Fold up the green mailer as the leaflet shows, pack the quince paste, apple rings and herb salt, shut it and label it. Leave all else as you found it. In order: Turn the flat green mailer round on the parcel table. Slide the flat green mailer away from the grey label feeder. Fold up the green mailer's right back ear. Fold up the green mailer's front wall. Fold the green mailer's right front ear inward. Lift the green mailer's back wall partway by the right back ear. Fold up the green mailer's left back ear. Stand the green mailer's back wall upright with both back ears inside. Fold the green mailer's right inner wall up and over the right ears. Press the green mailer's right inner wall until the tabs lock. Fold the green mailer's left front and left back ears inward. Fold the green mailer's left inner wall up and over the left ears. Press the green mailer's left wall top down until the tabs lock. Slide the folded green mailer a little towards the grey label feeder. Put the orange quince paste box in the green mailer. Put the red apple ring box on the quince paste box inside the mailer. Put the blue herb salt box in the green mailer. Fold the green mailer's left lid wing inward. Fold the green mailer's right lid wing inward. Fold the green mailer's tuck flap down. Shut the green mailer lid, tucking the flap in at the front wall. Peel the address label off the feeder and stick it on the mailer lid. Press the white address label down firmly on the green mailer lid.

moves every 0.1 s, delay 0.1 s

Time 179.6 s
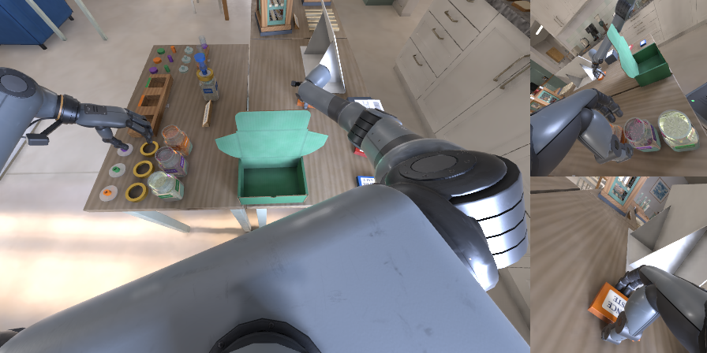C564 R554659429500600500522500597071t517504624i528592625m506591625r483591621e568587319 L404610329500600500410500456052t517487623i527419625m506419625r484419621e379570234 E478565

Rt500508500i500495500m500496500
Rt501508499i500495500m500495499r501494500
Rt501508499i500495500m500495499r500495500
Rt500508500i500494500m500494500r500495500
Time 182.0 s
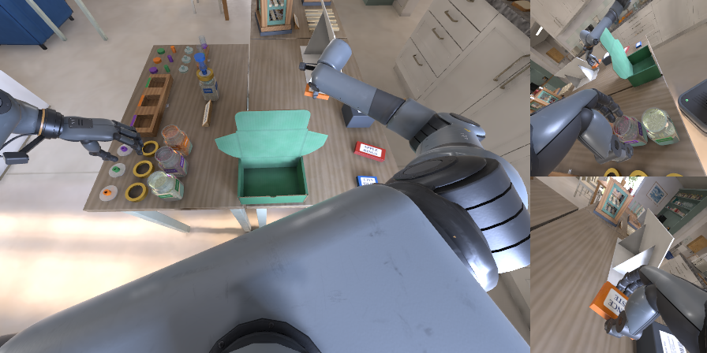C564 R555627404500600500522499597051t517515623i527583625m506582625r484583621e603576302 L399610316500600500410500456052t517487623i527419625m506419625r484419621e377566220 E478565

R501490471e517490484 L495500488
Re505496495
hold
R500501502500501500500
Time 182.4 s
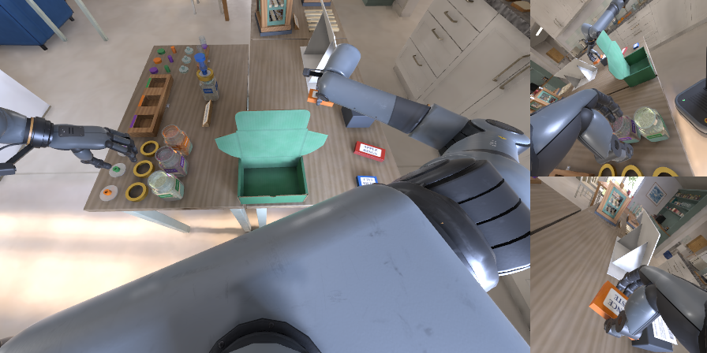C564 R555624394500600500522500597051t518515624i527583625m506582625r484582621e607574299 L397610313500600500410500456052t517487623i527419625m506419625r484419621e376565218 E478565

hold
R500498498500500500500
hold
hold
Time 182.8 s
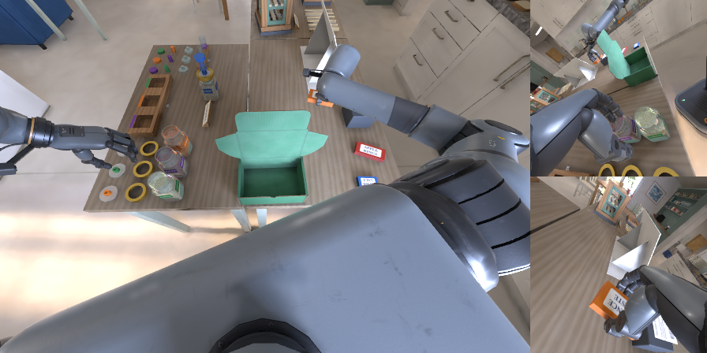C564 R556624394500600500523500597051t518515624i527583625m506582625r484582621e607574298 L397610313500600500410500456052t517487623i527419625m506419625r484419621e376565217 E478565

B497500496
B486500484
Rt500511499m500495499r500499500 B472501467
R505498496 L504497496 B459501455
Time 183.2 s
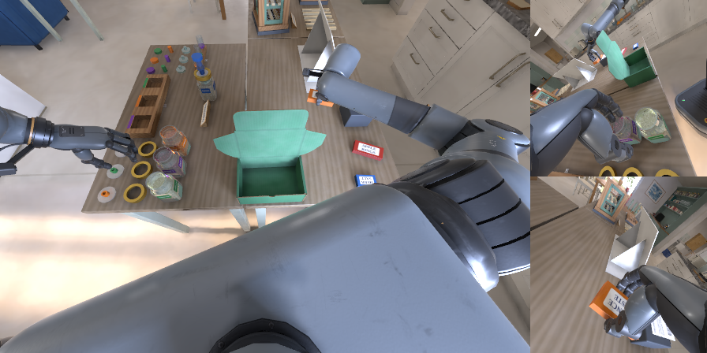C565 R556624393501600500523500597051t518515624i527583625m506582625r484582621e608573297 L397611312501600500410500456052t517487623i527419625m506419625r484419621e378565216 E478565

L506495494 B450502449
L503497496 B444502443
B445502439
B450502445
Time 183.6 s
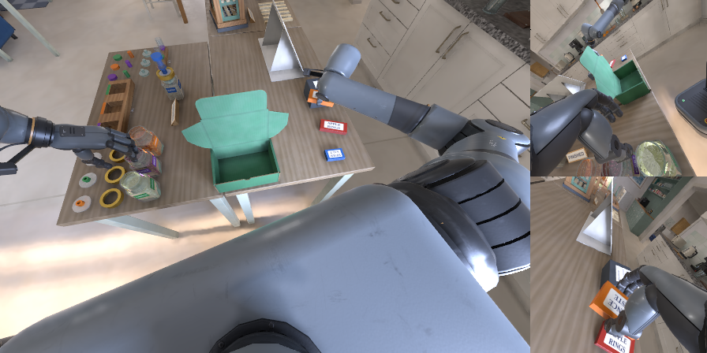C564 R556624394500600500523500597051t518515624i527583625m506582625r484582621e609574293 L397610313500600500410500456052t517487623i527419625m506419625r484419621e377566218 E478565

R498500501 B459501453
B470500467
R498500502 L498501501 B485499485
R495500503
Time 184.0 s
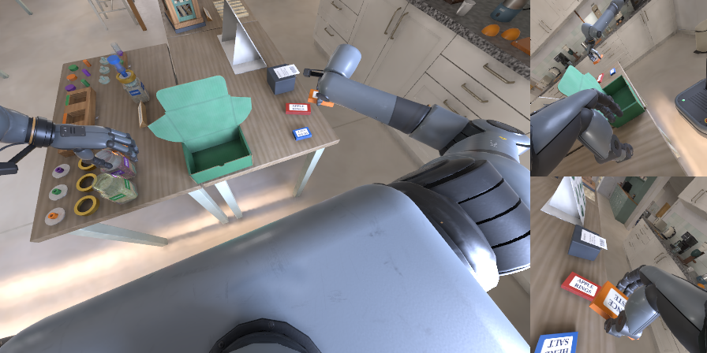C564 R556624394500600500523500597051t517515624i527583625m506582625r484582621e606574299 L397610313500600500410500456052t517487623i527419625m506419625r484419621e376566218 E478565

hold
hold
R501500500
hold
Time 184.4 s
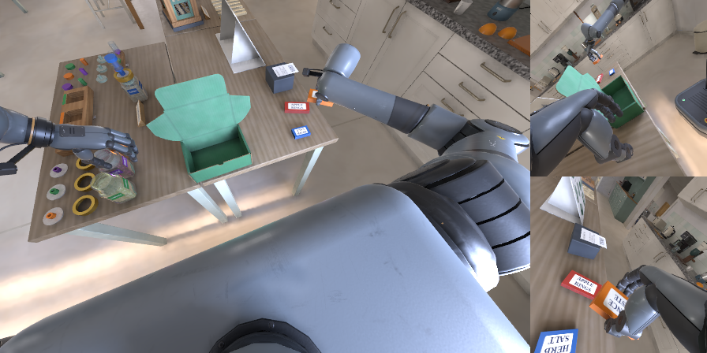C565 R556624394501600500523500597051t517515624i527583625m506582625r484582621e608574297 L398611312501600500410500456052t517487623i527419625m506419625r484419621e378565216 E478565

Rt499510499i500495500
L499500499
hold
hold
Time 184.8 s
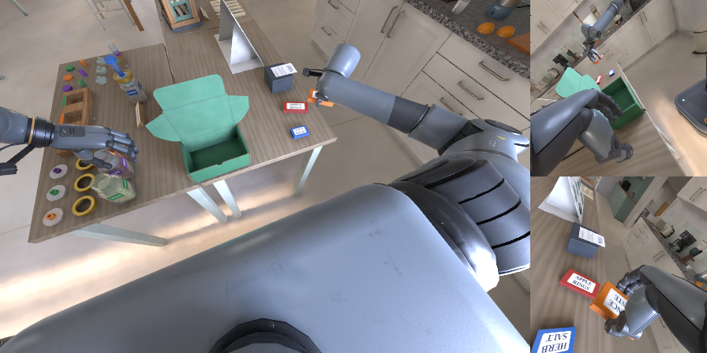C564 R555624394500600500523500597051t516515624i527582625m506582625r484582621e607574298 L397610312500600500410500456052t517487623i527419625m506419625r484419621e376565217 E478565

B500500500
E510496
E534485
E564472
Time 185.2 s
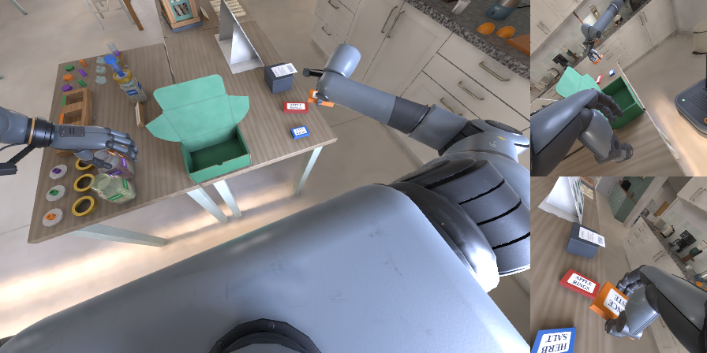C564 R559624393500600500525500597051t516515624i527582625m506582625r484582621e608574296 L399610314500600500409500458052t517487623i527419625m506419625r484419621e376565220 E479564

E584463
Rt502510499i500496500 E583464
E559474
hold
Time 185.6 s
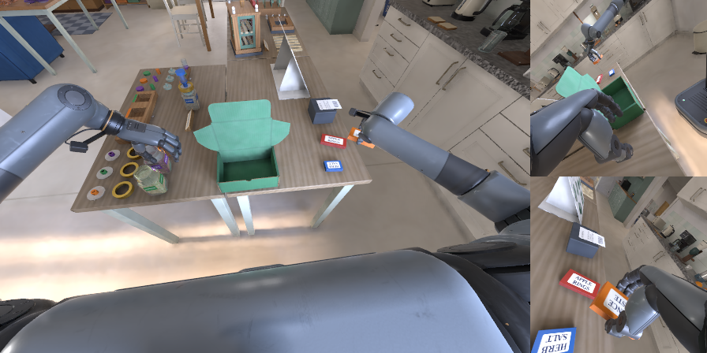C557 R601626368500600500551500586051t516515624i527582625m506582625r484582621e622576261 L426613338500600500401500485052t517487623i527419625m506419625r484419621e378568253 E495557

hold
hold
hold
hold
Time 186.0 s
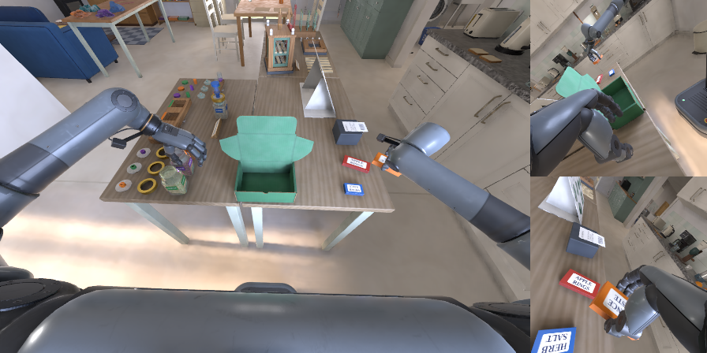C554 R616627356500600500560500580051t517515624i527583625m506582625r484582621e624577247 L438614345500600500400500496052t517487623i527419625m506419625r484419621e381569266 E502554

hold
R476503499500496500500
R451507497500491500500
R440506495500490500500
R440502494500490500500
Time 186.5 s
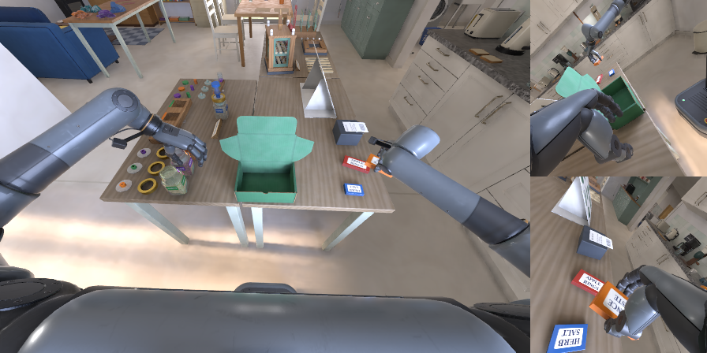C554 R603629355500600500553500584051t517515624i527583625m506582625r484582621e622581249 L438614345500600500400500496052t517487623i527419625m506419625r484419621e380569266 E502554

R441500493500490500500e492511511
R442499493500490500500e491511513
R442499493500490501500e489513515
R442499493500490501500e486514517
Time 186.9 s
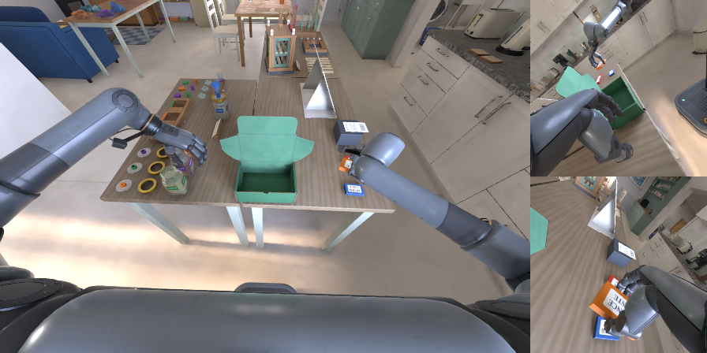C554 R577630352501600500540500591051t518515624i527583625m506582625r484582621e618587255 L438614345500600500400500496052t517487623i527419625m506419625r484419621e381569266 E502554

R441498493500490500500e483515520
R441498494500490500500e480515522
R442500495500490501500t500511499i501496500e477514524
R441501497500490501500e475514525
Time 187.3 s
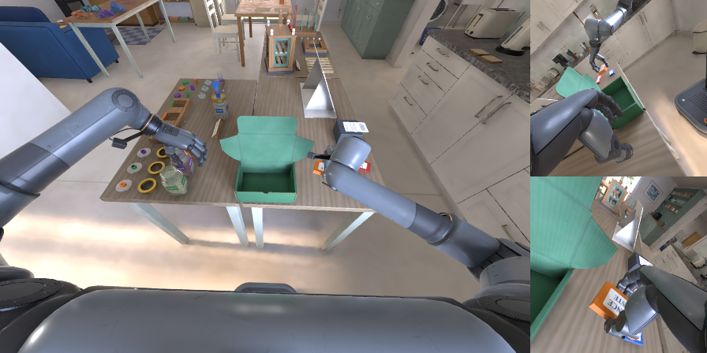C554 R555629350501600500528500596051t518515624i527583625m506582625r484582621e612592261 L438614345500600500400500496052t517487623i527419625m506419625r484419621e381569266 E502554

R442503499500491500500e471513526
R442506501500491500500e468512526
R442510505500491501500e466510526
R446515509500491501500
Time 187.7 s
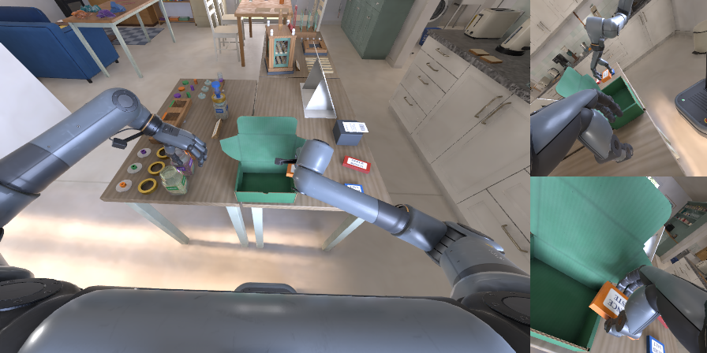C554 R527632349500600500513500599051t517515624i527583625m506582625r484582621e596599275 L438614345500600500400500496052t517487623i527419625m506419625r484419621e381569266 E502554

R460522512500492501500
R475530512500495500500
R488535508
R497537503500499501500
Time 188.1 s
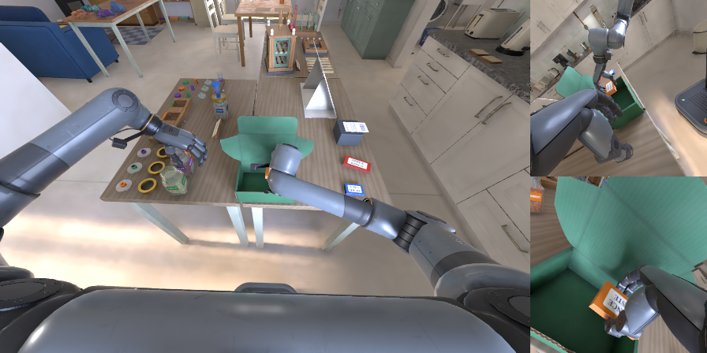C554 R511642354501600500503500600051t517515624i527583625m506582625r484582621e586602280 L438614345500600500400500496052t517487623i527419625m506419625r484419621e381569266 E502554

R502538500e499507493
R502535500e498506494
R501527500e497505495
R501518500501500500500t500508499i501497500m500496499
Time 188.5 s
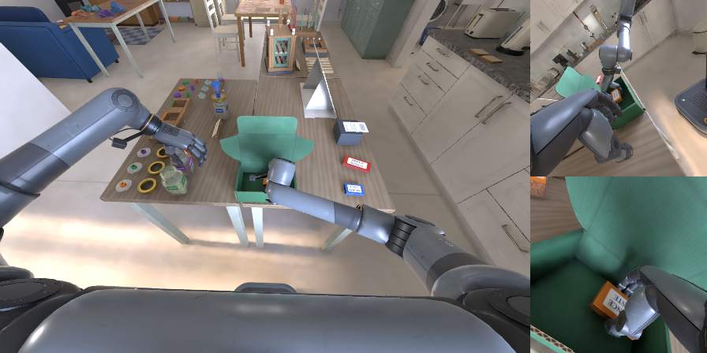C554 R511656355500600500503500600051t517515624i527583625m506582625r484582621e585604278 L438614345500600500400500496052t517487623i527419625m506419625r484419621e381569266 E502554

R501509499t500503500i500499500m500499500
Rt500499500i500501500m500501500r500501500
Rt500499500i500501500m500501500r500502500
Rt500498500i500502500m500502500r500503500
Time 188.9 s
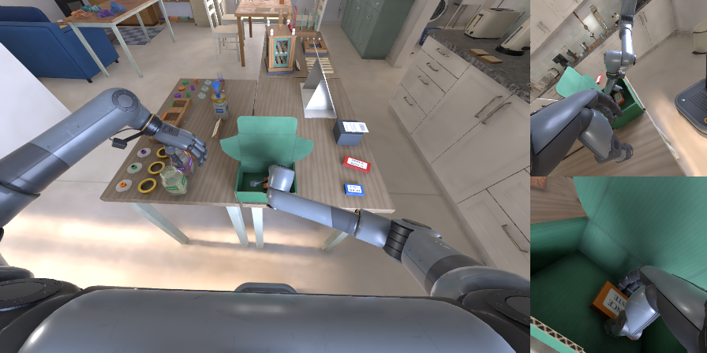C554 R511661355500600500503500600053t517514624i527584625m506583625r484582621e584605277 L438614345500600500400500496052t517487623i527419625m506419625r484419621e381569266 E502554

Rt500498500i500503500m500502500r500503500
R500500500t500493500i501506500m500505500r500505500
Rt500493500
Ri500501500
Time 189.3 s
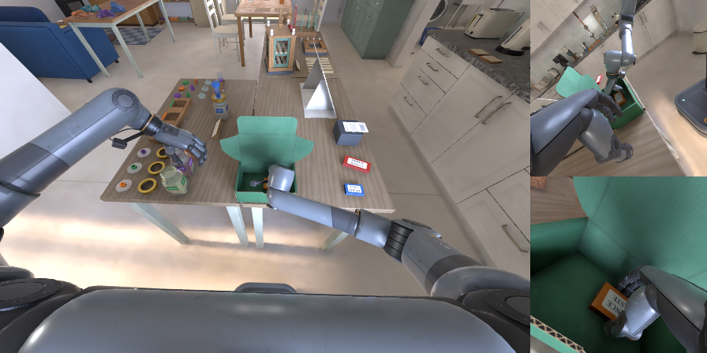C554 R511661355500600500503500600059t517511624i527587625m506586625r484586621e584605277 L438614345500600500400500496052t517487623i527419625m506419625r484419621e381569266 E502554

hold
R500498500
R500491500
R500481500
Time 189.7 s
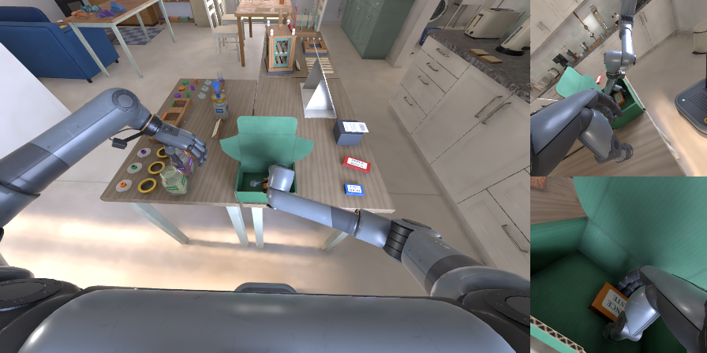C554 R511661355500600500503500600067t517506624i527589625m506589625r484589621e584605277 L438614345500600500400500496052t517487623i527419625m506419625r484419621e381569266 E502554

R500469500
R501461500e506490508
R500457500e506489510
R500460500e503490509
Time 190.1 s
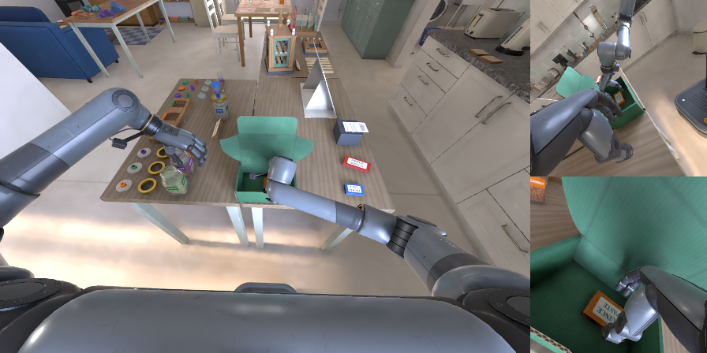C554 R511647355500600501503499600067t517505624i527589625m506589625r484589621e587601280 L438614345500600500400500496052t517487623i527419625m506419625r484419621e381569266 E502554

R500475500e501494506
R500492500
hold
hold
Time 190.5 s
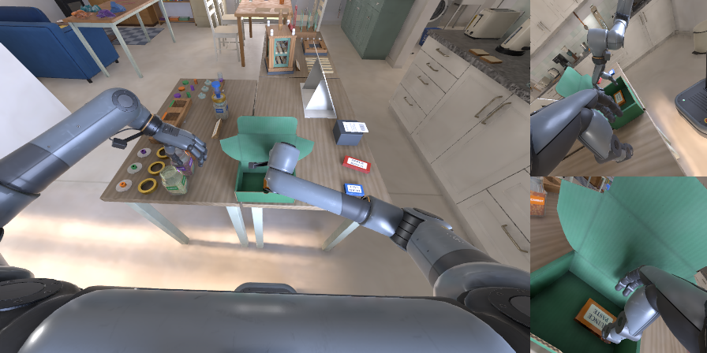C554 R511638355500600500503500600067t517505624i527589625m506589625r484589621e587600281 L438614345500600500400500496052t517487623i527419625m506419625r484419621e381569266 E502554

hold
R520492487500504500500t500499500i500501500m500501500r500501500
R540486476500507500500t500498500m500502500r500502500
R552487477500508500500
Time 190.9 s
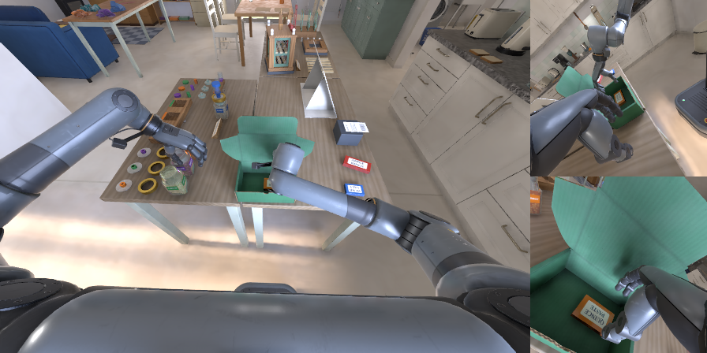C554 R519635349500600500508500600068t517505624i527589625m506590625r484590621e594600276 L438614345501600500400501496052t517487623i527419625m506419625r484419621e381569266 E502554

R556490484500508500500t500498500i500502500m500502500r500502500e538489471
R558496494499508500500e536485473
R557501504499507499500t500498500i500502500r500502500e530485475
R555505513500507499500m500501500r500501500e523486480
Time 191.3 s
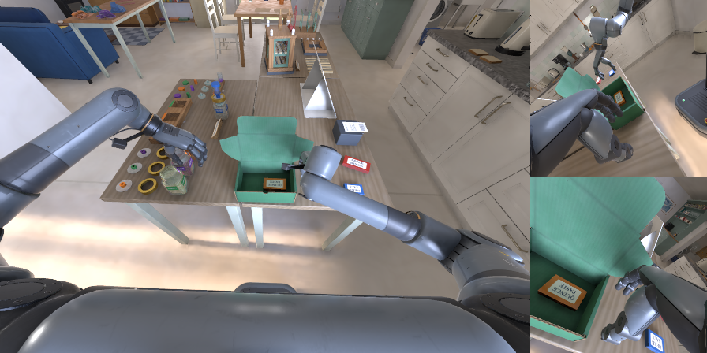C554 R543633347500600500519500598072t517503624i528591625m506591625r483592621e608595264 L438614345500600500400500496052t517487623i527419625m506419625r484419621e381569266 E502554

R555507519500507500500t500498500i500502500m500502500r500502500e518486485
R553509523500507500500r500501500e513488491
R551510526500506500500t500498500m500502500r500502500
R548511529500506499500
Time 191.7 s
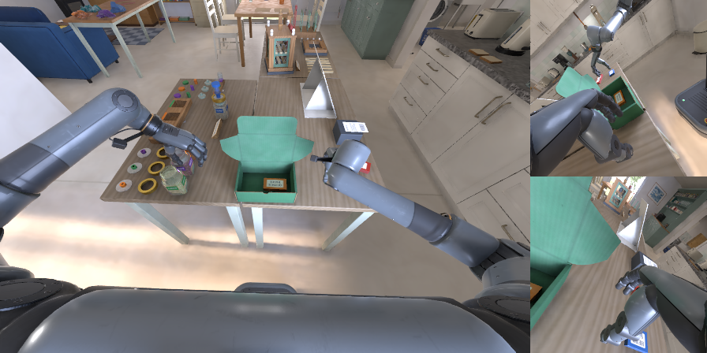C554 R563636355499600500528500596075t517501624i528593625m506593625r483593621e614590260 L438614345500600500400500496052t517487623i527419625m506419625r484419621e381569266 E502554

R547511531500506499500t500498500i500502500m500502500r500502500
R546510532500505500500
R546509532501505500500t500498500i500502500m500502500r500502500
R546508532501505500500r500501500
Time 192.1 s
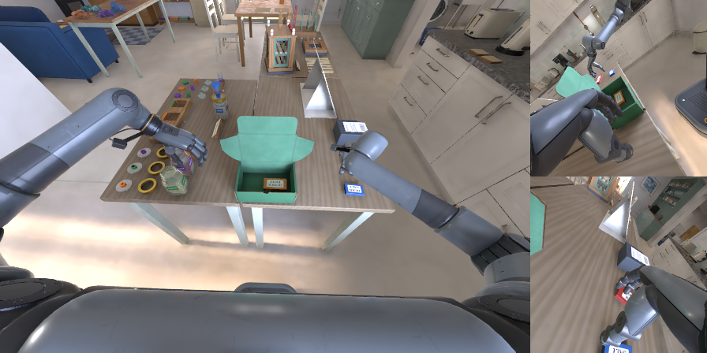C554 R587641370499600500536500593080t517498624i528595625m506595625r483595621e614588263 L438614345500600500400500496052t517487623i527419625m506419625r484419621e381569266 E502554

R547506532500505500500t500498500i500502500m500502500r500502500e495493518
R548502531500505499500r500501500
R545499527501504499500
R528499516
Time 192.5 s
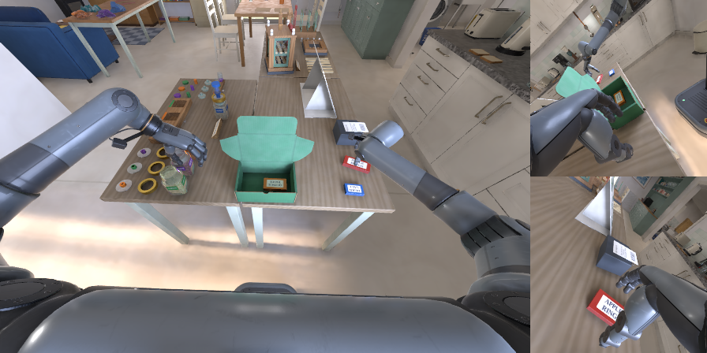C554 R607642383500600500543501590084t516496624i528597625m506597625r483597621e611585271 L438614345500600500400500496052t517487623i527419625m506419625r484419621e381569266 E502554

R510499505
R500500500
hold
R499503500
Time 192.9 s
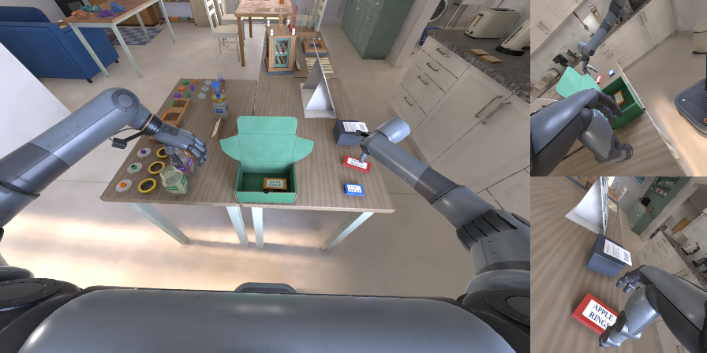C554 R610642384500600500543500590084t516496624i528597625m506597625r483597621e611585272 L438614345500600500400500496052t517487623i527419625m506419625r484419621e381569266 E502554

R500517502
R501532502500501500500
R500536502
R500532501t500502500m500498500r500497500
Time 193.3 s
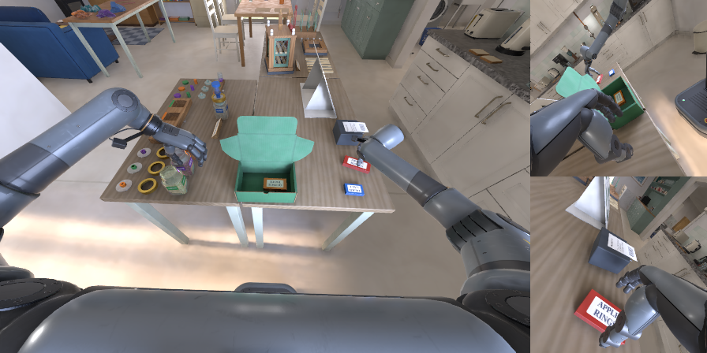C554 R610653385500600500544500590084t516496624i528597625m506597625r483597621e607589274 L438614345500600500400500496052t517487623i527419625m506419625r484419621e381569266 E502554

R499523500t500503500i500497500m500497500
R500515499t500504500m500496500r500495500
R500510499t500503500m500495500
R500509499t500503500i500498500
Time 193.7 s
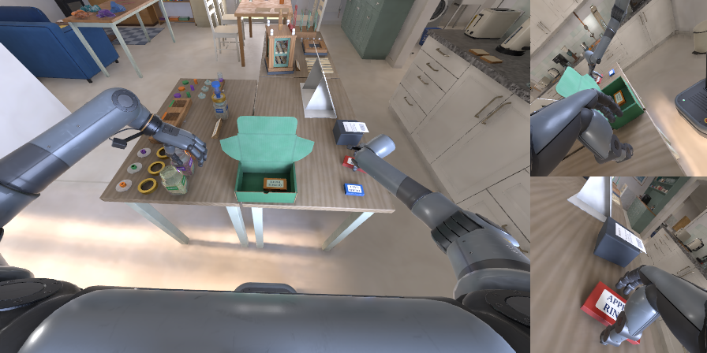C554 R610660385500600500544500590076t517500624i528594625m506593625r483592621e604592275 L438614345500600500400500496052t517487623i527419625m506419625r484419621e381569266 E502554

R500506500i500498500
Ri500498500
Ri500502500
Rt500504500i500499500m500498500r500496500
Rt500503500i500498500m500495500r500495500
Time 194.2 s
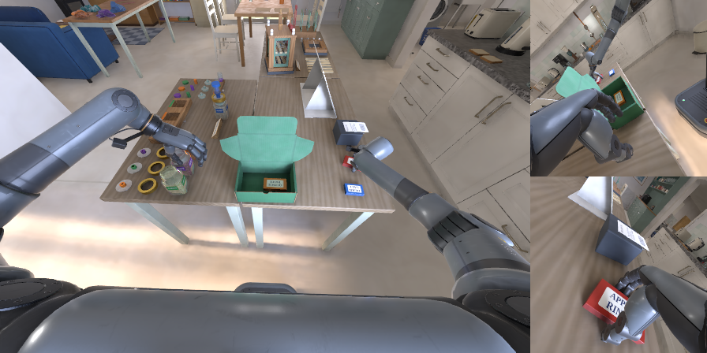C554 R610662385500600500544500590073t517503624i528593625m506591625r483591621e603592275 L438614345500600500400500496052t517487623i527419625m506419625r484419621e381569266 E502554

Rt500503500r500495500
Rt500503500i500498500m500495500r500495500
Ri500498500m500495500r500495500
Rt500503500m500495500r500495500
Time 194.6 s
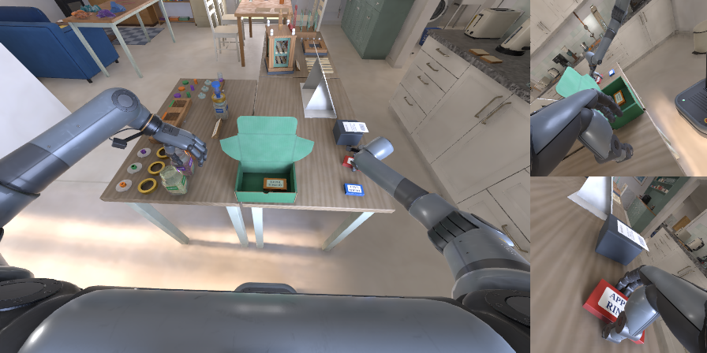C554 R610662385500600501544500590064t517507624i528590625m506585625r484584621e603592275 L438614345500600500400500496052t517487623i527419625m506419625r484419621e381569266 E502554

Rt500503500i500498500m500495500r500495500
Rt500503500i500498500m500495500r500495500
Rt500498500i500498500m500499500r500495500
Ri500497500r500501500
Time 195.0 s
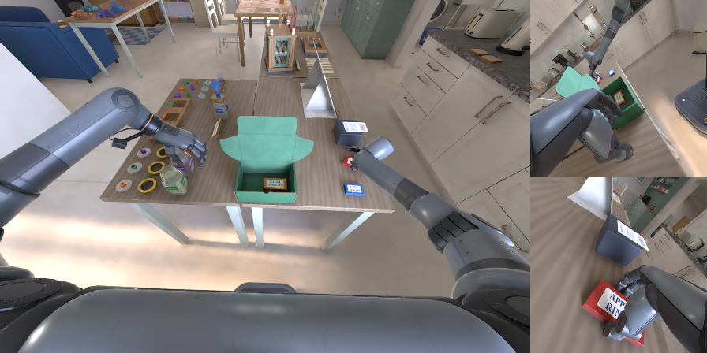C554 R610662385500600501544500590059t517508624i527588625m506580625r485579621e603592275 L438614345500600500400500496052t517487623i527419625m506419625r484419621e381569266 E502554

Rr500501500
Ri500498500
Rt500499500i500497500
hold
Ri500497500
Ri500497500
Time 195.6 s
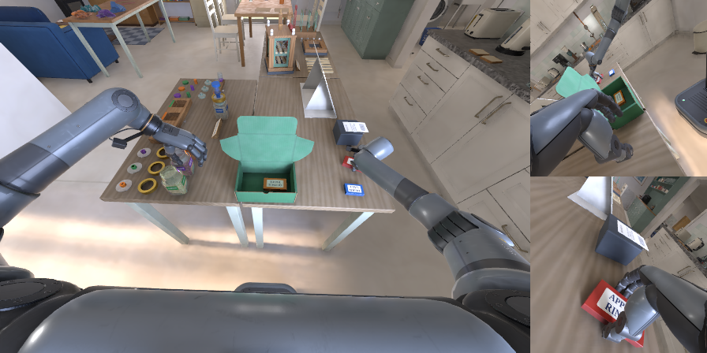C554 R610662385500600501544500590059t517506624i527582625m506580625r485579621e603592275 L438614345500600500400500496052t517487623i527419625m506419625r484419621e381569266 E502554

Rt500499500i500496500
Ri500495500
Ri500495500
Ri499494500
Rt500501500i500498500m500499500
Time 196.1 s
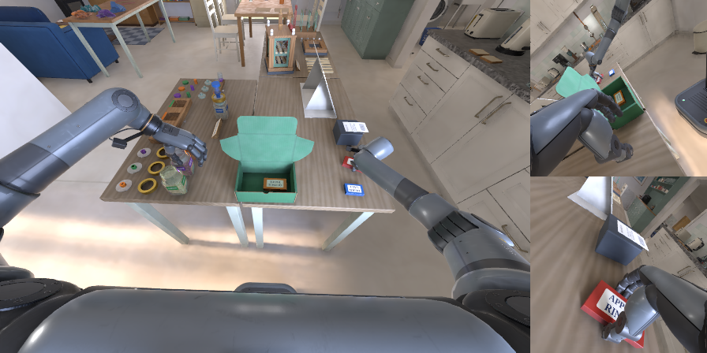C554 R610662385500600501544500590058t517505624i526578625m506580625r485579621e603592275 L438614345500600500400500496052t517487623i527419625m506419625r484419621e381569266 E502554

Rt500506500i500498499m500498499r500499500
Rt501511500i500496499m500496499
Rt501511500i500495499r500498500
R500498500t501511500i499492499m500496500
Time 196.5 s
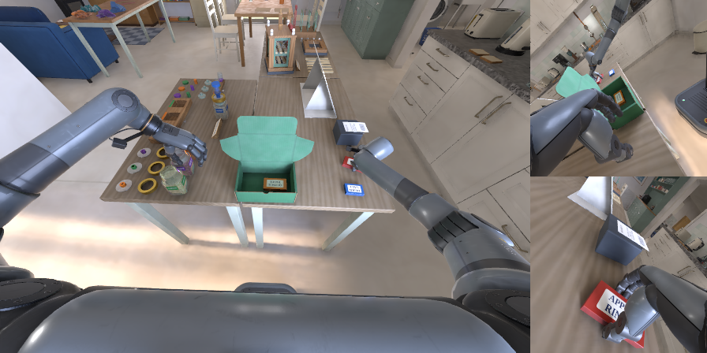C554 R610662385500600500544500590054t517507624i526577625m506578624r485579621e603592275 L438614345500600500400500496052t517487623i527419625m506419625r484419621e381569266 E502554

R500491500
R500481500i499491499r500498500
R500467500i499492499e514486497
R500459499
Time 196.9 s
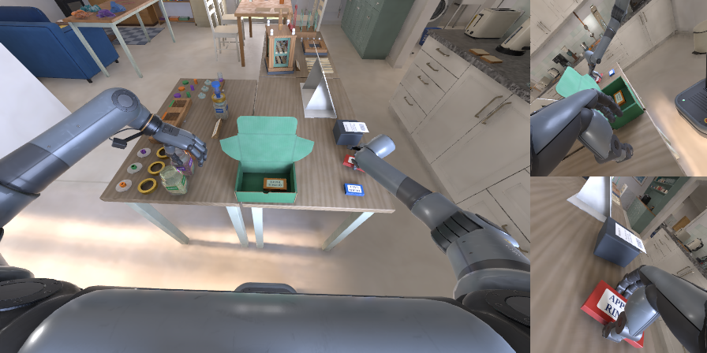C554 R610657385500600501544500590053t517507624i526576625m506577625r485577621e606589274 L438614345500600500400500496052t517487623i527419625m506419625r484419621e381569266 E502554

R500471499
hold
hold
R500500501
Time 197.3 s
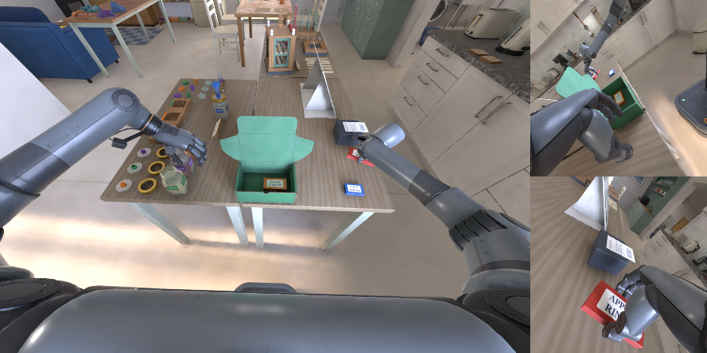C554 R610647385500600501544500590053t517507624i526576625m506577625r485577621e609587273 L438614345500600500400500496052t517487623i527419625m506419625r484419621e381569266 E502554

hold
hold
R481494485500498500500
R463489471500497500500
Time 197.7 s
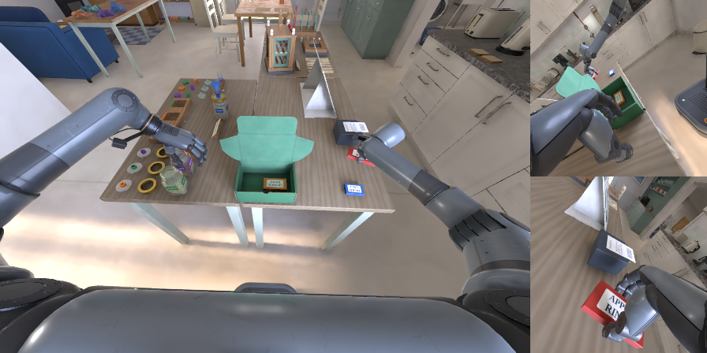C554 R609647384500600500544500590053t517507624i526576625m506577625r485577621e610587271 L438614345500600500400500496052t517487623i527419625m506419625r484419621e381569266 E502554

R456485464500496500500
R455483464500496500500
R453484466500496500500e509498483
R453484468499495500500
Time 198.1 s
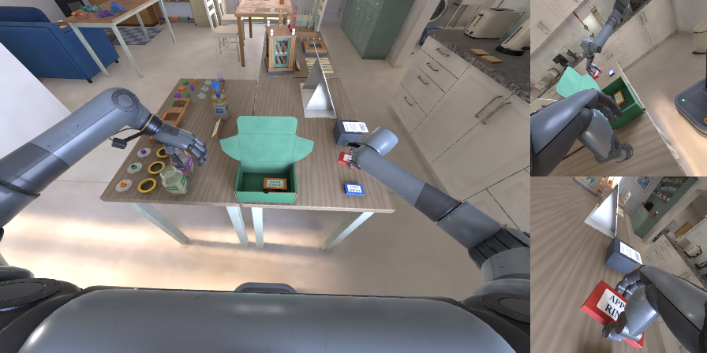C554 R592641372500600501539499592053t517507624i526576625m506577625r485577621e614587263 L438614345500600500400500496052t517487623i527419625m506419625r484419621e381569266 E502554

R451485470499495500500
R450486472499495500500
R448488474499494500500
R446489477500493500500e491508508
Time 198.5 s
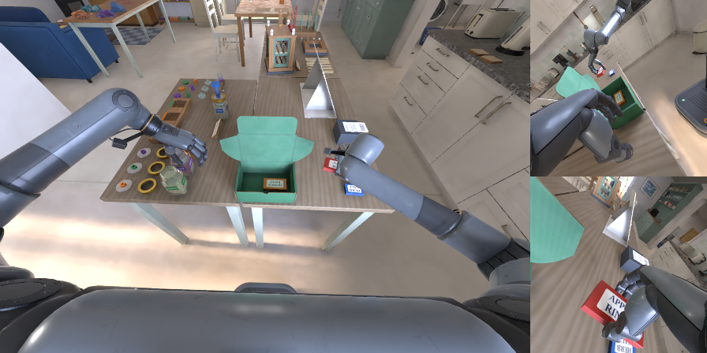C554 R569635357500600500531499595053t517507624i526576625m506577625r485577621e614589260 L438614345500600500400500496052t517487623i527419625m506419625r484419621e381569266 E502554

R445491482500493501500e487510514
R444494486499493501500e481513518
R442498490499493500500e475514523
R441501495500493500500e471514525
